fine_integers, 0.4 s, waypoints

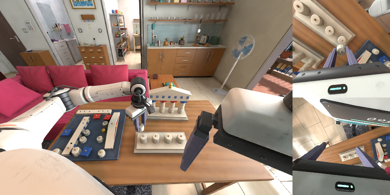R 248 -61 374, 0 0 -100, 1 100 0, 128. L 422 230 132, 0 0 -100, -96 26 1, 37. Base. Camera 146 42 593, 69 38 -61, 48 -88 0
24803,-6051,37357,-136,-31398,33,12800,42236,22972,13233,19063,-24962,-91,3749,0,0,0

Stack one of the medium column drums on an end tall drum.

24780,-6031,37354,-137,-31391,16,12800,47754,9413,13547,18892,-25054,104,2368,-3,4,4
